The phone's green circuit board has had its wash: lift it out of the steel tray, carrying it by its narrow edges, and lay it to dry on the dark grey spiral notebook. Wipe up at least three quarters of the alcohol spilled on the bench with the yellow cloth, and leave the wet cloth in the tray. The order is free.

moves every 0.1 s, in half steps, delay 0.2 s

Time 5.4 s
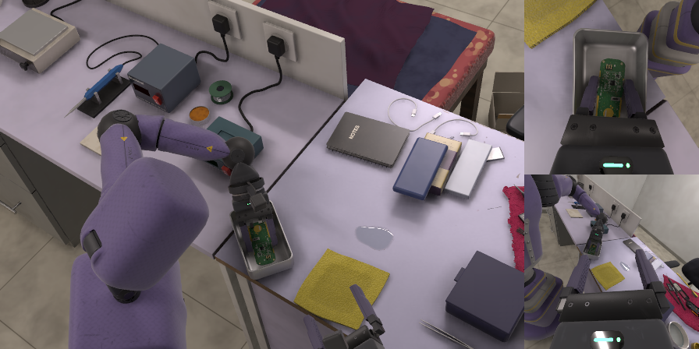C551 R495718362469507595585458531068e475755300 L462785429515574434402500478038e402731463

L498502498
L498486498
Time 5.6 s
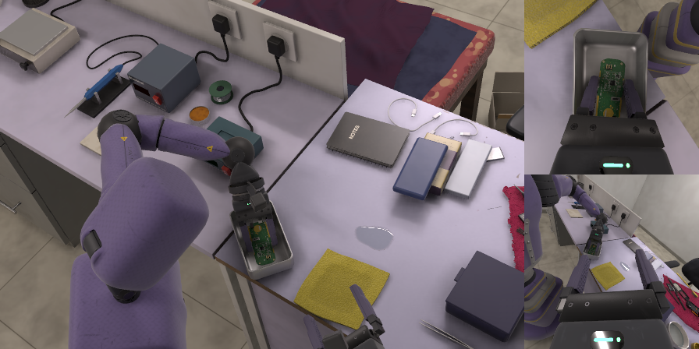C551 R495717362469507595585458531068e475755300 L462785429515574434402500478038e402731463

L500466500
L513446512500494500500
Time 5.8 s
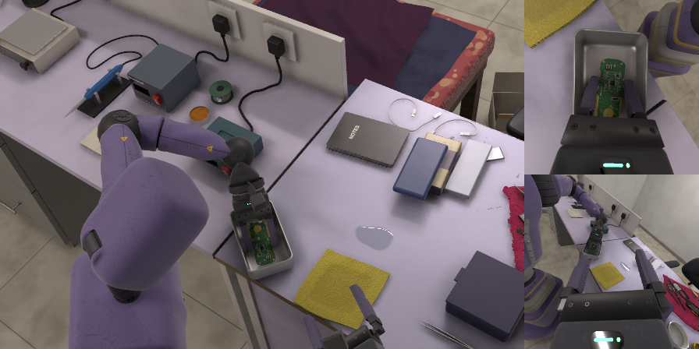C551 R495718362469507595585458531068e475755300 L462784429515574434402500478038e402731462

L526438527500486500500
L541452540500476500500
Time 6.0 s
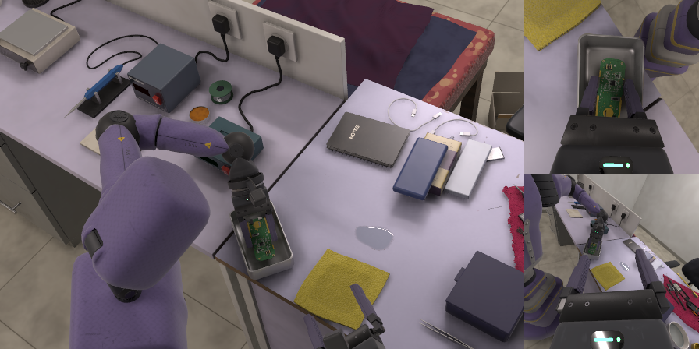C551 R495717362469507595585458531068e475755300 L463779430516574435403500476039e401731462

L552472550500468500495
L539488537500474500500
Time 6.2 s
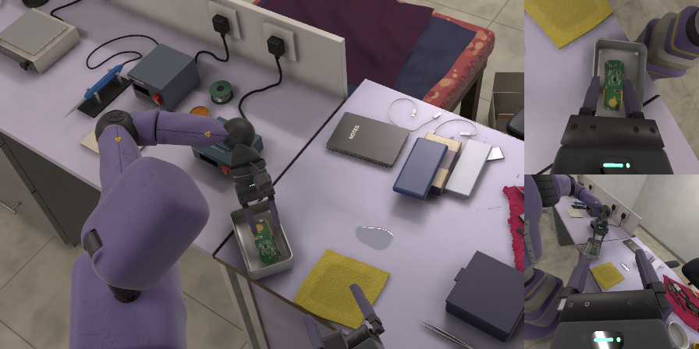C551 R495717362469507595585458531068e475755300 L468773435521574436405500468034e402730463

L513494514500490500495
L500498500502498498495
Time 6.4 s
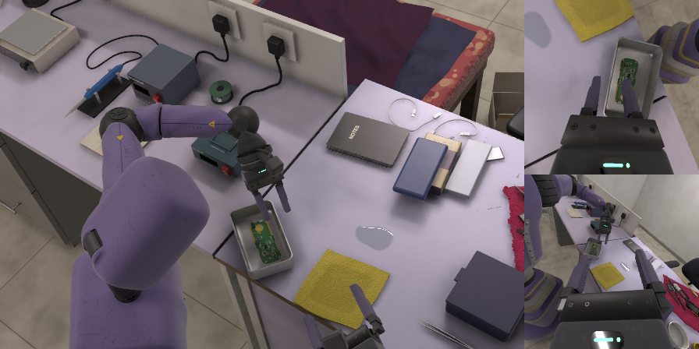C551 R495718362469507595585458531068e475755300 L473772439528574439409499458029e404729463

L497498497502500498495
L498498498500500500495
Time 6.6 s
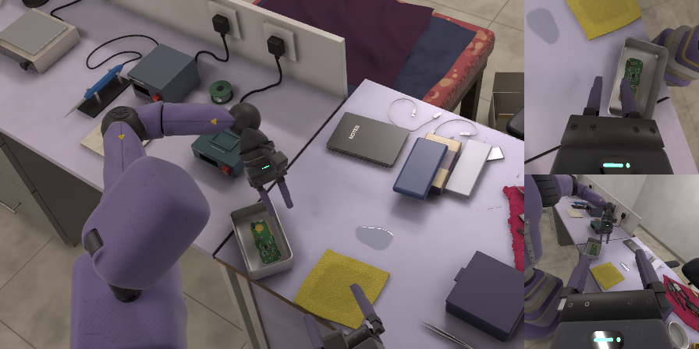C551 R495717362469507595585458531068e475755300 L473772440528574439409500458024e403729463

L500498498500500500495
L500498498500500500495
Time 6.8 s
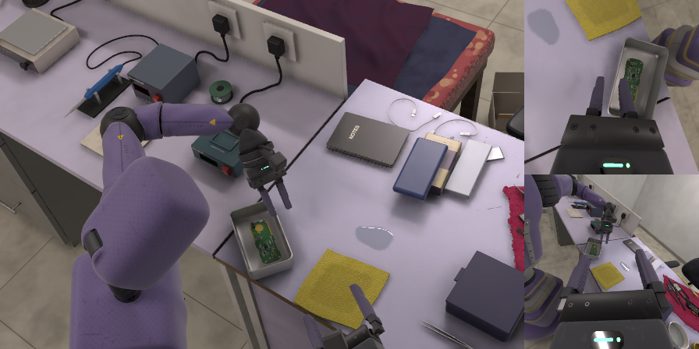C551 R495717362469507595585458531068e475755300 L473772440528574439409500458019e403729463

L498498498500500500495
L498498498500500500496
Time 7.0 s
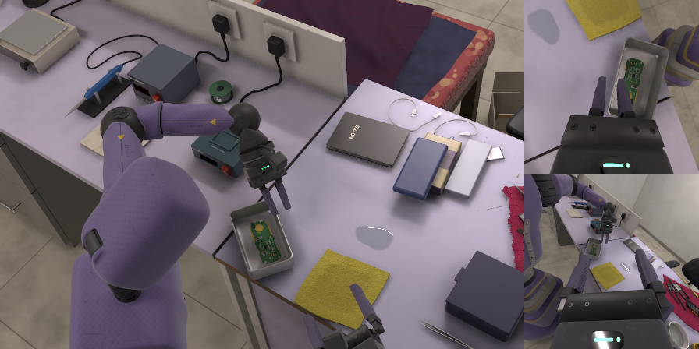C551 R495717362469507595585458531068e475755300 L473772440528574439409500458014e404729463

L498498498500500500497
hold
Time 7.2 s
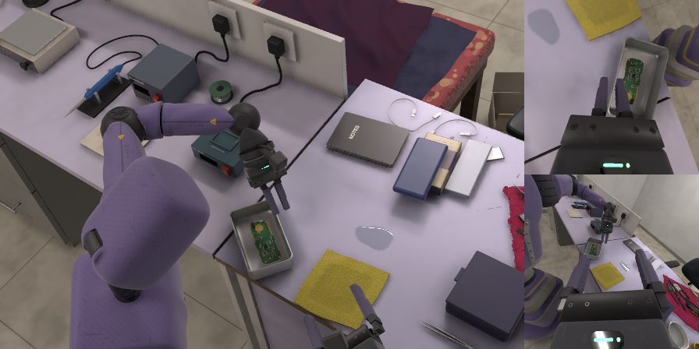C551 R495717362469507595585458531068e475755300 L473772440528574439409500458009e404729463

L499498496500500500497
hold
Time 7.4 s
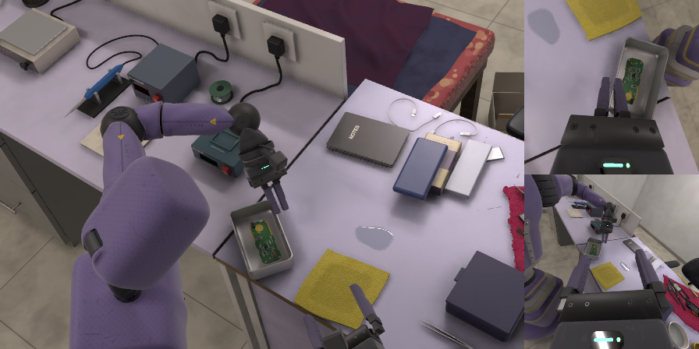C551 R495717362469507595585458531068e475755300 L473772440528574439409500458006e404729463

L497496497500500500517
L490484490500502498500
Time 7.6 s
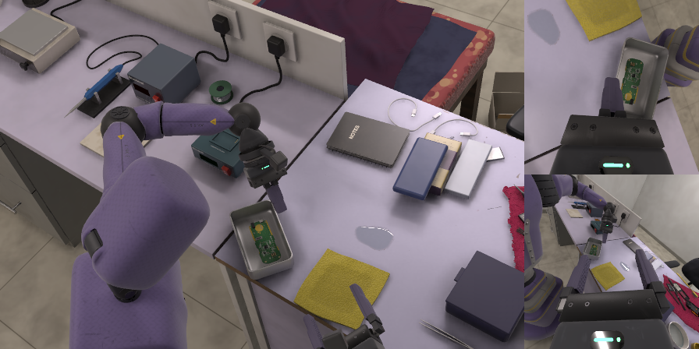C551 R495717362469507595585458531068e475755300 L473772439528574439409500458000e404729463

L479474478498506498540
L465472461496512499537
